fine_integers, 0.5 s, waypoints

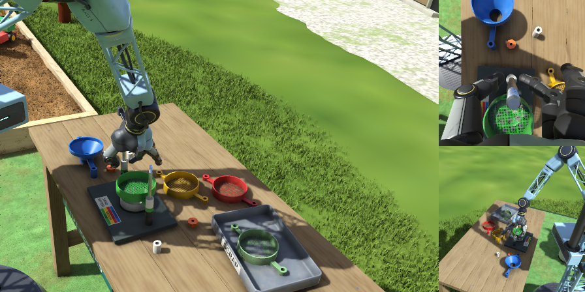R 307 451 873, -39 19 -90, 43 90 0, 29, tips 0 -27 176, 30 104 172, 0 25 177, -30 103 172. Base. Camera 1096 -392 1652, -41 75 -52, 83 54 12
30748,45075,87253,-6005,-26302,-1382,2892,0,-2748,17553,3034,10364,17165,0,2474,17740,-3034,10335,17197,0,0,0

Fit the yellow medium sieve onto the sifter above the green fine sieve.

30729,45092,90459,-6004,-26301,-1380,3338,0,-2986,17551,3034,12382,15817,0,2745,17732,-3034,12346,15851,-1,0,-1
